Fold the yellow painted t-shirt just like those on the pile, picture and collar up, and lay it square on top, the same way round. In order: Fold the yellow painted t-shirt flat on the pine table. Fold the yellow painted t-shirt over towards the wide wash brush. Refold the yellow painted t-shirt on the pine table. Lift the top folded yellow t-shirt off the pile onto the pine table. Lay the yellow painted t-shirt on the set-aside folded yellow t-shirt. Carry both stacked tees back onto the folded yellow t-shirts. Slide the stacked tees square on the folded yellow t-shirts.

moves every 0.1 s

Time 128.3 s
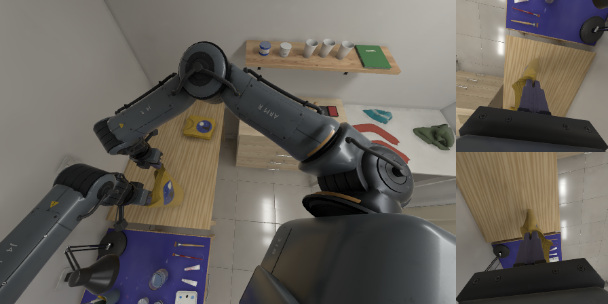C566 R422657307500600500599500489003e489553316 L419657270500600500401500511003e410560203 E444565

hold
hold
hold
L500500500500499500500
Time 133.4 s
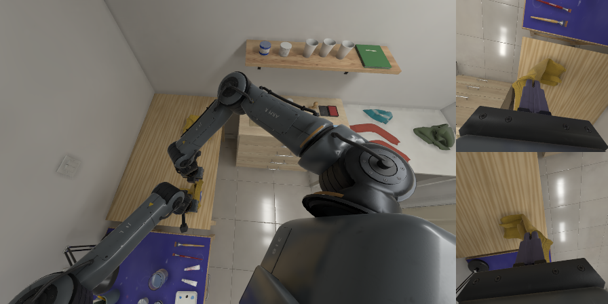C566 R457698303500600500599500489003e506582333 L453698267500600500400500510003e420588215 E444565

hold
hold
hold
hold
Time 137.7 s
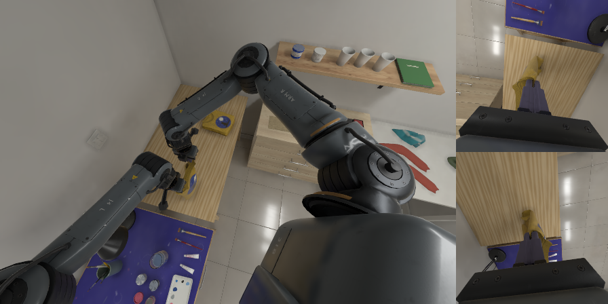C566 R452675321495600501596505473003e515567340 L442675286495600502404494528003e423570223 E444565

R468469508501500505500 L467469508501499505500
R468471507502500505500 L468470508501499505500
R466473506502500506500 L466473507501500506500
R464479506502500507500 L464480506502500507500
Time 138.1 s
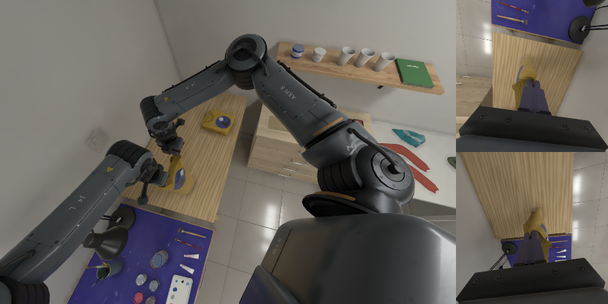C566 R435660325486599504595514473003e511561337 L425660290486599504405486527003e422562221 E444565

R462485505502500507500 L462485504502500507500
R459491503502500507500 L460491502502500507500
R457495502502500507500e479501483 L457495502502500507500e499494498
R457498500502500508500 L456498501502500508500
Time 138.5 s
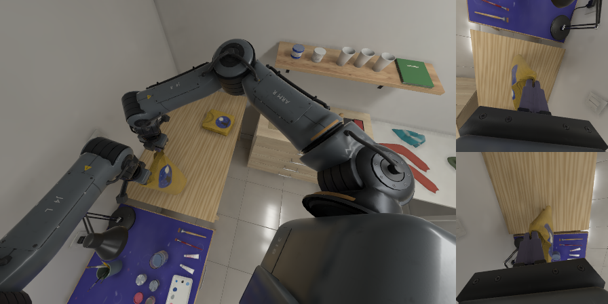C566 R417655327476597507593525474003e502561331 L407655291476597507407475526003e421559220 E444565

R457499500503500509500 L457499501502500509500
R458500500503500509500 L459500500502500508500
R460500500502500508500 L460500500502500508500
R463500500502500507500 L463500500502500507500
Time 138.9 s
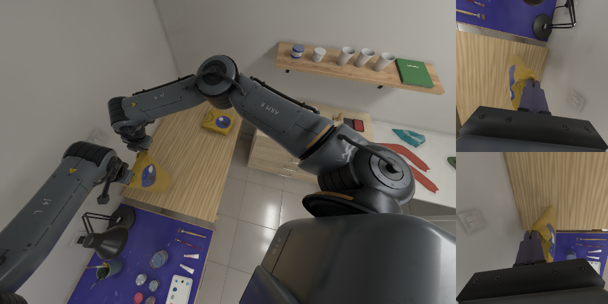C566 R399655328465593510590537475003e493565322 L389655292465593509411463526003e420560219 E444565

R466502500502500507500 L466501500502500507500
R470502501502500506500 L470502501502500506500
R474503503501500505500 L474502502502500505500e498512499
R478503503501500504500 L478502503502500504500e499510499
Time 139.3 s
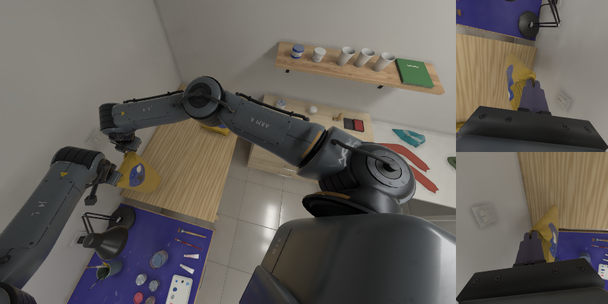C566 R385656328457590512586545476003e486571313 L375656293457589512414455525003e420564219 E444565

R482504502501500503500 L482503502501500503500
R487504502501500503500 L487504502501500503500
R492504502 L492504502
R496502502501500502500 L497503502500500501500
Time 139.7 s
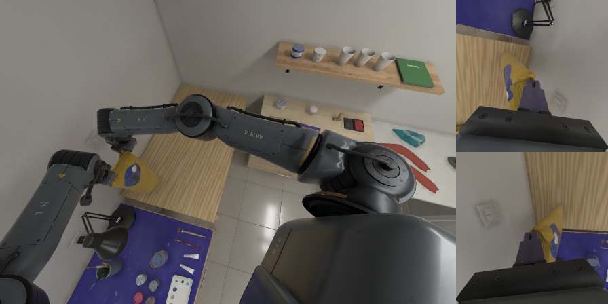C566 R379657329454588513585548476003e482575305 L369657293454588513416452524003e421566220 E444565

R498501500
L500500500
L499500499
hold
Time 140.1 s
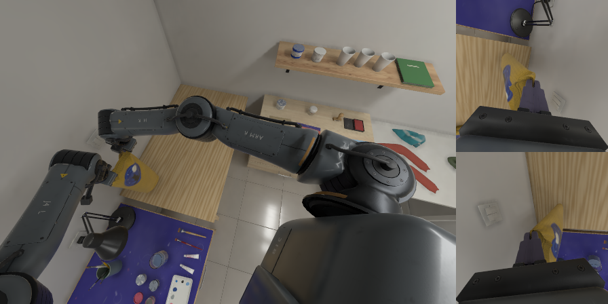C566 R379658329453587513584549477003e482576305 L369658294453587513416452524003e421567220 E444565

hold
R500500501
R500500502
hold
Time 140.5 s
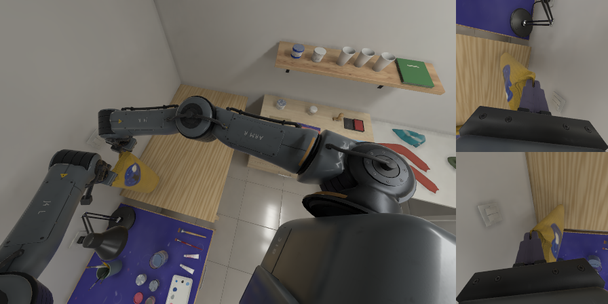C566 R379658330453587513584549477003e482576305 L369658294453588513416452524003e421567220 E444565

hold
hold
hold
hold
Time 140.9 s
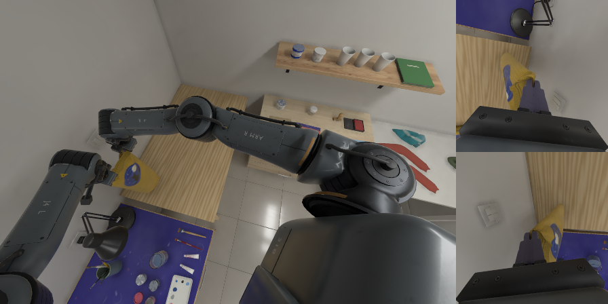C566 R379658330453587513584549477003e482576305 L369658294453588513416452524003e421567220 E444565

hold
hold
hold
hold
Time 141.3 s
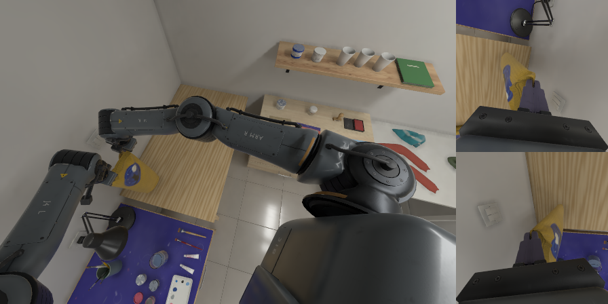C566 R379658330453587513584549477003e482576305 L369658294453588513416452524003e421567220 E444565

hold
hold
hold
hold
R500505500 L500506500
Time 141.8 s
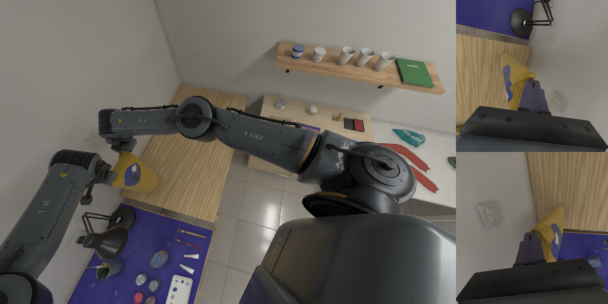C566 R379658330453587513584549477003e482576305 L369658294453588513416452524003e421567220 E444565

R500511500 L500511500
R501513499 L502513500e500513499
R502511499500500500500 L503512499e499512498
R507512498499500499500 L507512498500500499500e499507498
